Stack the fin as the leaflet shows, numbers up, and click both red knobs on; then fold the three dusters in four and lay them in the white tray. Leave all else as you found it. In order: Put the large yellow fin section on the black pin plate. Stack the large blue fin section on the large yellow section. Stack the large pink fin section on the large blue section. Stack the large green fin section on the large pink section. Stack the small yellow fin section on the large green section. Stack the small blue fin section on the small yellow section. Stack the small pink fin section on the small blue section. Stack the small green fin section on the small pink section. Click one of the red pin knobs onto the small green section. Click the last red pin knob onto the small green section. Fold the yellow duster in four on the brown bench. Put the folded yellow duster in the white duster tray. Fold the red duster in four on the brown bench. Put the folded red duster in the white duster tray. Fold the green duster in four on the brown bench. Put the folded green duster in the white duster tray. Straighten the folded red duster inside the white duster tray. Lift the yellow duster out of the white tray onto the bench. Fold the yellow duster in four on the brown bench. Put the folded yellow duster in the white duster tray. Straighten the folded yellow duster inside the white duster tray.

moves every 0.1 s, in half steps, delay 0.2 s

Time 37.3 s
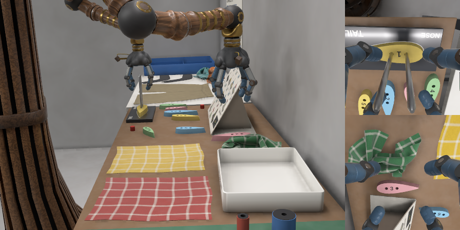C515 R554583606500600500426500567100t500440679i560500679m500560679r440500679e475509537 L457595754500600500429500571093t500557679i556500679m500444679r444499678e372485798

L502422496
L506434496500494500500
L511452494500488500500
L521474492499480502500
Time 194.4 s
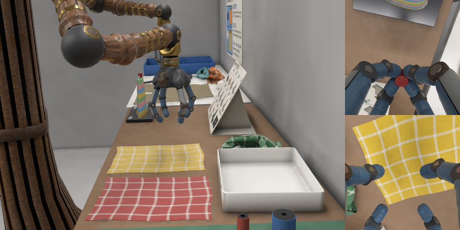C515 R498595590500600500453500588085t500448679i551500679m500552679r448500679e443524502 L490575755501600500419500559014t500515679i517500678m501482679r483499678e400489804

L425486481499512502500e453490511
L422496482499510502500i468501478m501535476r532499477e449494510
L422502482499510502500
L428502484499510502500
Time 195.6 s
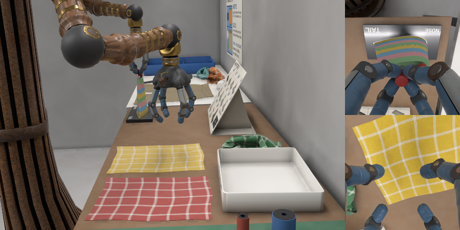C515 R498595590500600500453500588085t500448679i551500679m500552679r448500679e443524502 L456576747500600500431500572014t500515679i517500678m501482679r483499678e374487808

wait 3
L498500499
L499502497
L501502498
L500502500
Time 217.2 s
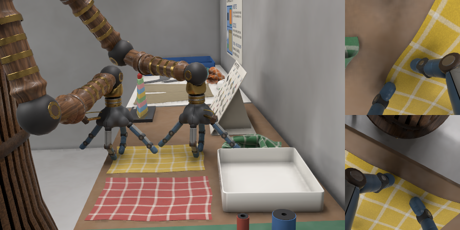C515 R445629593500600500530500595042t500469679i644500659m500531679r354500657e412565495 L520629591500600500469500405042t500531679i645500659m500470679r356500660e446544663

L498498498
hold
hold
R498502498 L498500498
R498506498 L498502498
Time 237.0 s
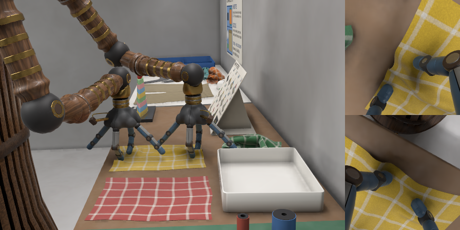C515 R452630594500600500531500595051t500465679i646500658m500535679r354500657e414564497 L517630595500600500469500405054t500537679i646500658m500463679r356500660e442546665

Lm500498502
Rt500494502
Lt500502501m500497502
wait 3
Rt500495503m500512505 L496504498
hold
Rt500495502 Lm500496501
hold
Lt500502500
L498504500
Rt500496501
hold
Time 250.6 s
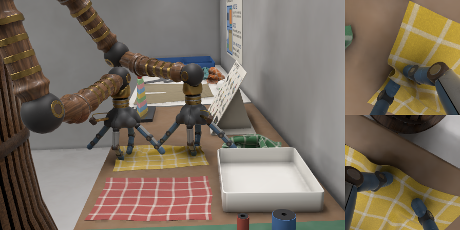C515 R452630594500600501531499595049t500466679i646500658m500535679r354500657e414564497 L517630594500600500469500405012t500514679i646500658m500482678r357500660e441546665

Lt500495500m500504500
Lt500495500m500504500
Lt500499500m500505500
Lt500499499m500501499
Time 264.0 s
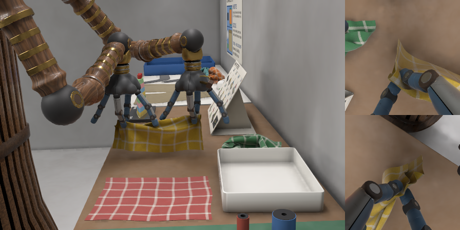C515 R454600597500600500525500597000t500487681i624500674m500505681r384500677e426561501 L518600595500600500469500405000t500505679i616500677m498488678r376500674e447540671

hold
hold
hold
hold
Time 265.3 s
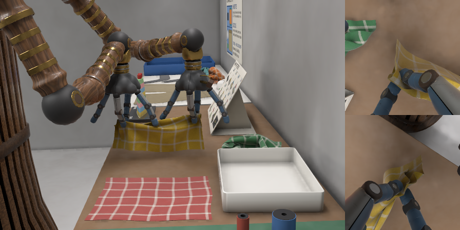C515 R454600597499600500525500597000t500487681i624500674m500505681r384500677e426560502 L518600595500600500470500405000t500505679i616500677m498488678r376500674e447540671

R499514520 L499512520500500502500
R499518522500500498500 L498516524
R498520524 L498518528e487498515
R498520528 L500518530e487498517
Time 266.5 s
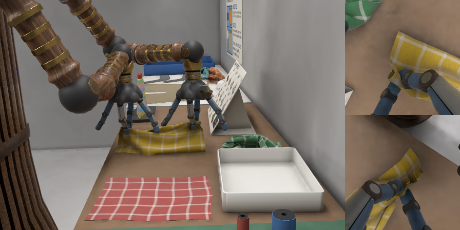C515 R454613615500600499525501597000t500487681i624500674m500505681r384500677e435556514 L518612613499600500470500405000t500505679i616500677m499488679r376500674e438541678

R500518528 L498522528e487500507
R498518528 L498522528e487500507
R500518528 L500520528e489500507
R500518528 L500520528e491500507
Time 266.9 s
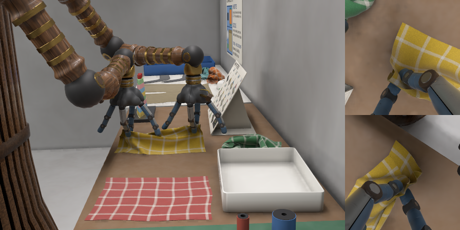C515 R454618621500600499525501597000t500487681i624500674m500505681r384500677e438553519 L518617619499600500470500405000t500505679i616500677m499488679r376500674e435541680

R498520530 L498520528e491500507
R498520530 L498520528e491498507
R500518528 L498520528e494498506
R500516528 L500518528e494498506
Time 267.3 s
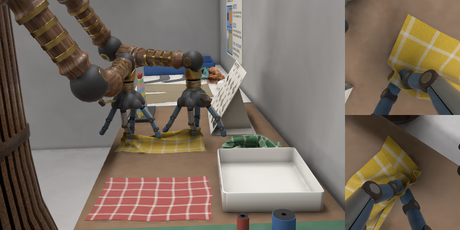C515 R455622628500600499525501597000t500487681i624500674m500505681r384500677e440551526 L519622626499600500469500405000t500505679i616500677m499488679r376500674e432541682

R500514528 L500518528500498498500e494500506
R498512526 L500512524
R498508524 L499508522
R499504520 L497504520
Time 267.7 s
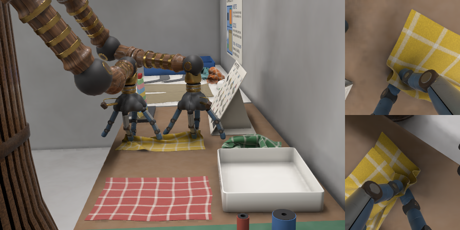C515 R455627635500600499525501597000t500487681i624500674m500505681r384500677e441548533 L519627633500600500470500405000t500505679i616500677m499488679r376500674e430541683

R497502514 L497502516
R499500508 L499502510
R500498506 L500500504
hold
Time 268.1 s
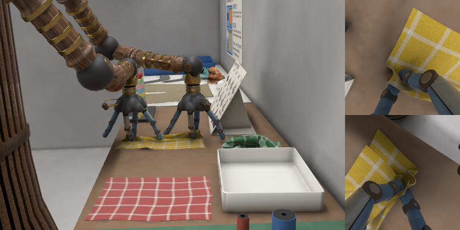C515 R455628640500600499525501597000t500487681i624500674m500505681r384500677e442545538 L519629637500600500470500405000t500505679i616500677m499488679r376500674e428541685

L498498500
R498500498
hold
Rt500529481m500462472 Lt500477483
R498498500t500515488i510500494m500479485r492500496 L498498500t500491491i508500496m501519485r491500494
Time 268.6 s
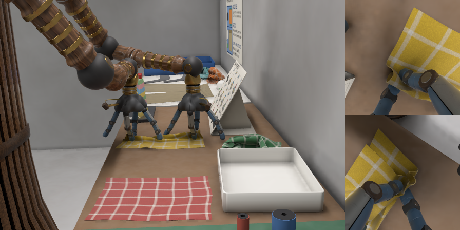C515 R455628641500600500525500597000t500487681i624500674m500505681r384500677e442545539 L519629638500600500470500405000t500505679i616500677m499488679r376500674e428541685

R498498502t500490496i517500488m500510496r483500491 L498498502t500517500i520500489m501490497r483500488
R500500504t500475499i515500489m500534500r472500482 L498498504t500532501i522500487m502469501r485500489
R500500504t500469500i515500487m500541499 L498498504t500537502i520500487m502464503r482500485
R498498504t500477501m500533501r488500491 L500498506t500523500i514500489m501473503
R498498504i507500494r495500495 L500498506t500511500m500489501r488500490
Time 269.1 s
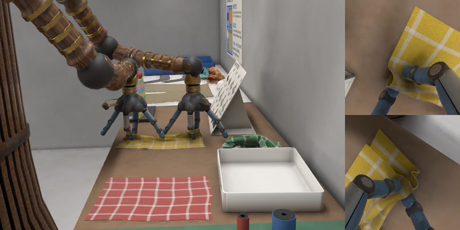C515 R455629642500600500525500597015t500478678i637500666m500512678r368500668e442545539 L519629639500600500470500405019t500520678i632500668m499481675r366500668e428541685

R498498504 L498496504t500503500
R498498504r497500497 L498496504r495500496
R498498506 L498498506
R498498506 L498498506
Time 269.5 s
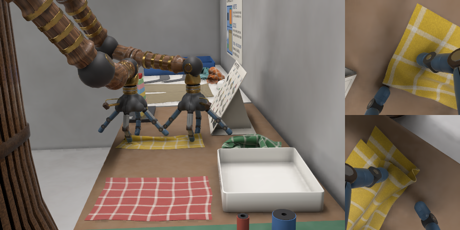C515 R455628643500600500525500597070t500455679i646500657m500544679r358500661e442544541 L520629640500600500470500405070t500545679i646500658m500455679r356500659e427540686

R498498504 L498498506
R500498504r495500496 L500498504
R500498506 L500498504
R498498506r497500497 L498498504
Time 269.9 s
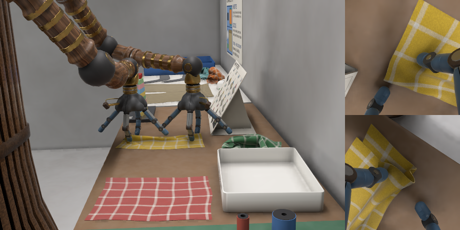C515 R455629645500600499525500597070t500455679i646500657m500545679r357500660e442543543 L519629642500600500470500405070t500545679i646500657m500455679r354500658e427540686

R498498504 L498498506
R500498504r501500500 L498498506
R500498504 L498498506e508492507
R498498504 L498498506e508492507
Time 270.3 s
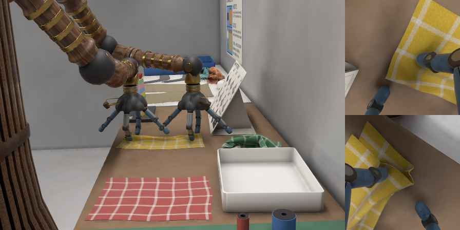C515 R455629646500600500525500597070t500455679i646500657m500545679r354500657e442542544 L520629643500600500470500405070t500545679i646500657m500455679r354500658e426540687

R498498506r499500500 L500498506e504496502
R498498504r500500501 L498498504e504498498
Rr500500501 Le504500498
R498498498
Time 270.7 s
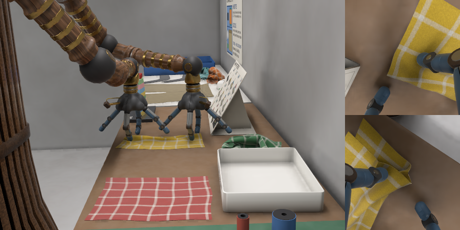C515 R456628648500600500525500597070t500455679i646500657m500545679r354500657e442541546 L520629645500600500470500405070t500545679i646500657m500455679r354500658e427539688

R498498498
Rr499500499
hold
hold
R498494498 L498496500
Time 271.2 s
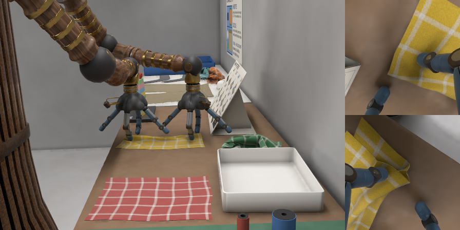C515 R456628648500600500525500597070t500455679i646500657m500545679r355500659e442541546 L520629645500600500470500405070t500545679i646500657m500455679r354500658e426539688

R498490498 L498492498
R498482498 L498486498
R498474498 L498484498
R498466496 L498478498
R499462488500498500500 L498474498
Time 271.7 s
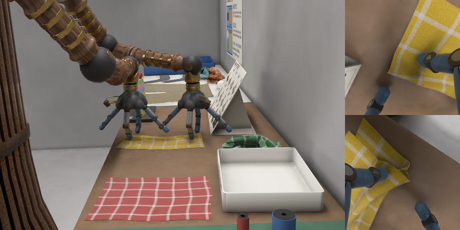C515 R456626648500600500525500597070t500455679i646500657m500545679r355500659e443541546 L520628645500600500470500405070t500545679i646500657m500455679r354500658e426539688

R500462474500496500500e516502477 L498470502500502500500
R499466458500496500500 L496464502500504502500
R502470448500494500500 L492462505500506502500
R500472442498494502500 L485462511500508500500e495482522
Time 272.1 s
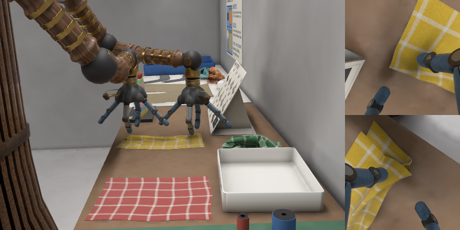C515 R456619646500600500524500597070t500455679i646500657m500545679r355500659e445542542 L520623646500600500470500405070t500545679i646500657m500455679r354500658e426538690

R500472440498494502500 L479464519500510500500e488480527
R500474442498494500500 L476464522500512500500e484480527
R500476442498494500500 L476466522500514500500
R502474440498492500500 L476466524500514502500
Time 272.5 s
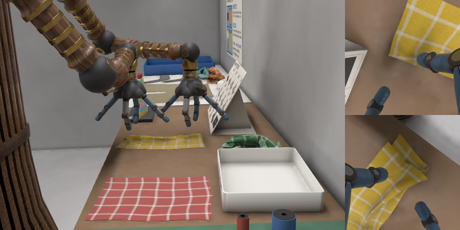C515 R456612634500600501519499598070t500455679i646500657m500545679r355500659e445547529 L517615649500600500464500407070t500545679i646500657m500455679r354500658e424534695

R502474438498494500500 L476466524500514502500
R502474440498494500500 L476464522500514500500
R500474440498494502500e499508460 L476466524502512500500
R500474440496494502500 L474468522500512502500
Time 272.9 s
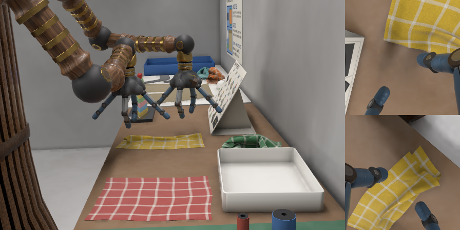C515 R457606621501600501514499599070t500455679i646500657m500545679r355500659e442551518 L512607654500600500454500411070t500545679i646500657m500455679r354500658e419530701

R500476440496494500500 L479470519500512502500
R500476442498494500500 L481472519500510502500e491476521
R501478448498494502500 L483476515500508502500
R501482456498494502500 L487480513500508500500
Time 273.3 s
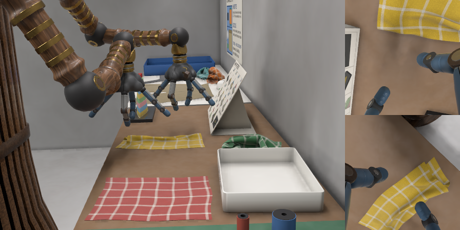C515 R457600608500600501510499600070t500455679i646500657m500545679r355500659e439554507 L507600659500600500445500416070t500545679i646500657m500455679r354500658e414526706

R500484464498496500500e507498478 L489484509500506500500
R500488470e517490479 L489488507500504500500
R501492480498498500500e523488486 L494490504
R499494488e523488492 L496492502500502500500
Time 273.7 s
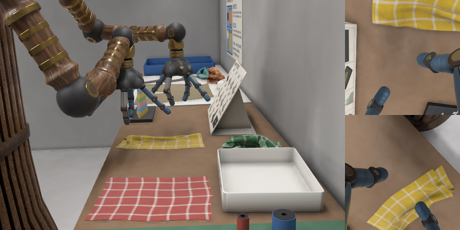C515 R457596598500600501505499600070t500455679i646500657m500545679r355500659e437556500 L504596663500600500440500420070t500545679i646500657m500455679r354500658e411522709

hold
hold
hold
R498500498500502500500t500497500m500503500e512492501
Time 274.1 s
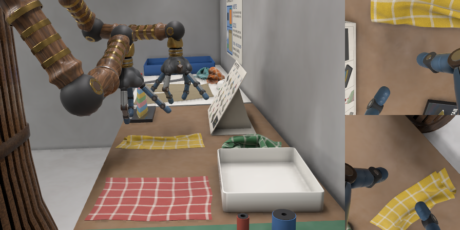C515 R458595596500600500504500600070t500455679i646500657m500545679r355500659e440554497 L504595664500600500439500421070t500545679i646500657m500455679r354500658e410521710

R500500500500504500500e520488501 L498496500
R504500504500508500500e520488505
R505502508500514500500e519488509 L500494502
R507502513500518500500e525484510 L500492506
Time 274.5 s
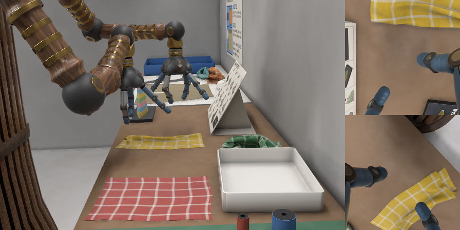C515 R458595596500600500506500600074t500453679i646500657m500547679r355500659e442553497 L504595664500600500439500421070t500545679i646500657m500455679r354500658e410521710

R511502515500522500500e531480510 L499490508
R515502519502526500500e533478512 L499488508
R515504521502530500500e529480516 L499486508
R517504521502532500500e517488521 L499486510
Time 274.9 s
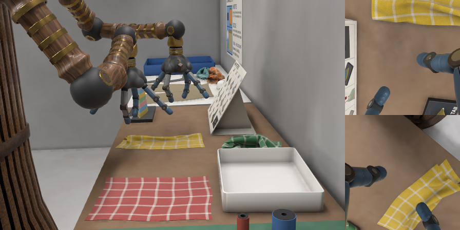C515 R460596599500600499520501598076t500452679i646500657m500548679r355500659e447549499 L504594665500600500439500421070t500545679i646500657m500455679r354500658e410520711

R517502521502530500500 L499484512
R514502523502530500500 L501482516
R514504523500532500500 L501480518
R516504523500532498500 L501480518
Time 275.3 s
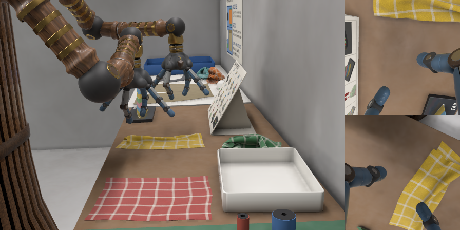C515 R464597604500600500543501591076t500452679i646500657m500548679r355500659e451547503 L504591668500600500439500421070t500545679i646500657m500455679r354500658e410519712

R517504521502530498500 L501478518
R515504521502530498500 L503476518
R515504521502532500500 L503476520
R516504523502532500500 L503476520
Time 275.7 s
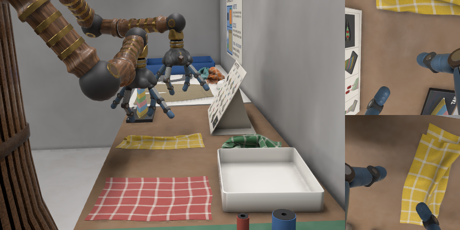C515 R469598610499600499564501577076t500452679i646500657m500548679r355500659e450547509 L505587673500600500439500421070t500545679i646500657m500455679r354500658e409516714

R516504523500530498500 L503476520e505480510
R515502521500530498500 L503478520
R515502521502530498500 L503478520
R516504523502530498500 L501478518
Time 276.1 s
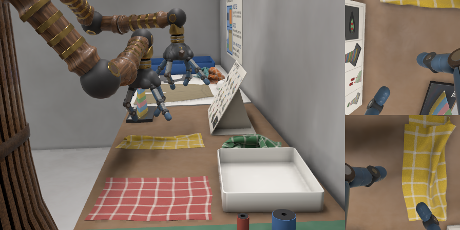C515 R473599615499600499581501559076t500452679i646500657m500548679r355500659e450547515 L506582677500600500439500421070t500545679i646500657m500455679r354500658e409513716

R516504523502532498500 L501480516
R515502521500532500500e510488527 L501482514
R515502521500530500500 L501484512
R516502523502530498500 L501486510
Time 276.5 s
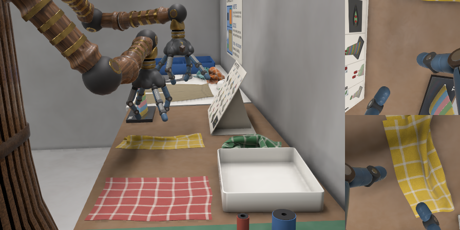C515 R477601621499600500593501537076t500452679i646500657m500548679r355500659e450545521 L507577682500600500439500421070t500545679i646500657m500455679r354500658e409510717

R515504521502530498500 L499486510
R513502519502528498500 L499486508
R513502517502524498500 L500488506
R509502513500518500500 L500492504
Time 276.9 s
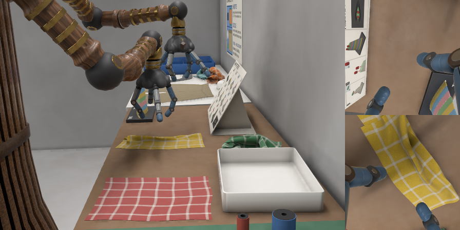C515 R481602626499600500599501514076t500452679i646500657m500548679r355500659e451543527 L508575685500600500439500421070t500545679i646500657m500455679r354500658e409508718

R507500509500514500500 L498494504
R504498506502510498500 L498494502
R502498502502506498500
hold
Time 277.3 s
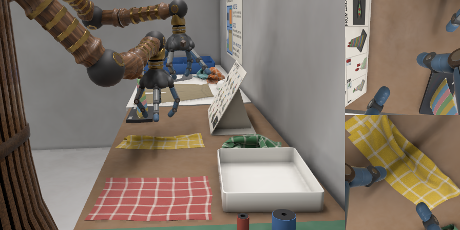C515 R483602630499600500600501498076t500452679i646500657m500548679r355500659e451542531 L508573687500600500439500421070t500545679i646500657m500455679r354500658e409507719

hold
R498500498
R498508498e508502505 L498508498e506504502
R496522498e508518505 L498522498e506520502
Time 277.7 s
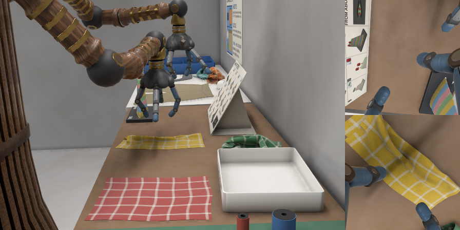C515 R484602630500600500600500495076t500452679i646500657m500548679r355500659e451542531 L508573687500600500439500421070t500545679i646500657m500455679r354500658e409507719

R498538498e504534506 L498536498e504538498
R498548498e500538506 L498546498e502546496
R498546498e500536506 L498546498e502544496
R498538498e502534506 L496538498e504538498
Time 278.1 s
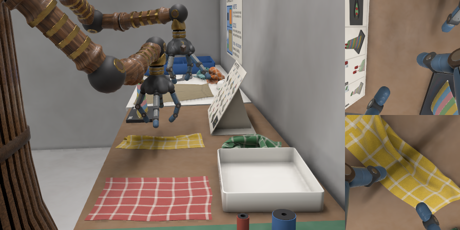C515 R484609630500600500600500495076t500452679i646500657m500548679r355500659e451546531 L508580687500600500439500421070t500545679i646500657m500455679r354500658e409512719

R498534498e504534506 L496534498e504538500
R498534498e504536506 L498534498e504538500
R498532498e504536506 L498530500e506538500
R498520498e506528506 L498518500e506528502
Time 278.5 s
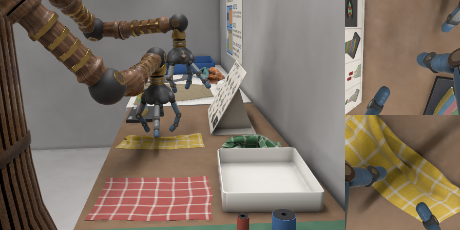C515 R484619630500600500600500496076t500452679i646500657m500548679r355500659e451555531 L508589687500600500439500421070t500545679i646500657m500455679r354500658e409521719

hold
hold
hold
hold
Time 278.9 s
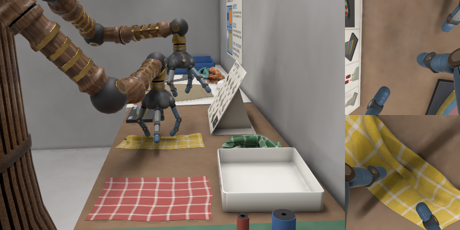C515 R484622630500600501600500496076t500452679i646500657m500548679r355500659e451562531 L508593687500600500439500421070t500545679i646500657m500455679r354500658e409527719

L498500498
hold
R498500498
R498504498
